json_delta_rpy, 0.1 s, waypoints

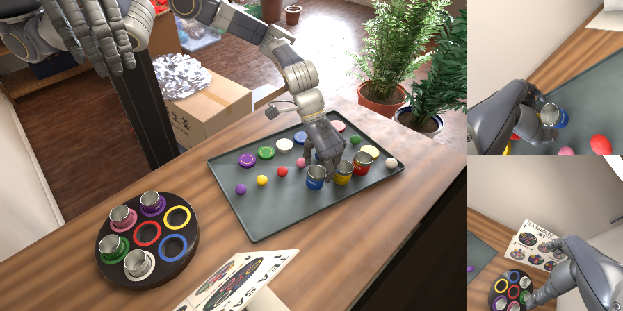R 532 -69 469, 0 0 -100, 100 0 0, 96, tips 15 -12 123, 21 106 124, 4 106 125, -13 107 122, -28 104 102. L 619 282 65, 2 0 -100, -100 0 -2, 38, tips 15 -11 124, 15 -83 125, 6 -44 74, -10 -40 66, -22 -39 59. Base. Camera 934 -98 624, -62 29 -73, 49 87 -8

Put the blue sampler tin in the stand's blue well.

{"right": {"position": {"x": -0.1, "y": -0.5, "z": 0.1}, "rotation": {"roll": 0.1, "pitch": -0.1, "yaw": 0.0}}, "left": {"position": {"x": 0.0, "y": 0.0, "z": -12.0}, "rotation": {"roll": -0.2, "pitch": -0.4, "yaw": -0.5}, "grip": 0.28, "thumb": {"thumb_x": 0.1, "thumb_y": -7.3, "thumb_z": 0.0}, "index": {"index_x": 0.0, "index_y": 8.6, "index_z": 0.0}, "middle": {"middle_x": 0.0, "middle_y": -0.1, "middle_z": 0.0}, "ring": {"ring_x": -0.1, "ring_y": -1.0, "ring_z": -1.4}, "little": {"little_x": 0.3, "little_y": 0.0, "little_z": -0.3}}, "base": {"forward": 0.5, "left": 0.0, "turn_left": 0.0}}
